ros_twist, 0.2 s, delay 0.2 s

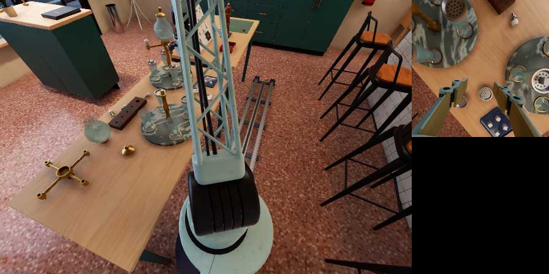R 472 -680 132, 0 2 -100, 70 -72 -2, 76. Base. Camera 9 140 727, 24 -58 -78, -93 -38 0

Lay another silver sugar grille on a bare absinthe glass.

twist: {linear: {x: -0.029, y: -0.091, z: -0.087}, angular: {x: 0.00, y: 0.00, z: 0.00}}
gripper: {position: 0.076}
cmd_vel: {linear: {x: 0.000, y: 0.000}, angular: {z: 0.00}}
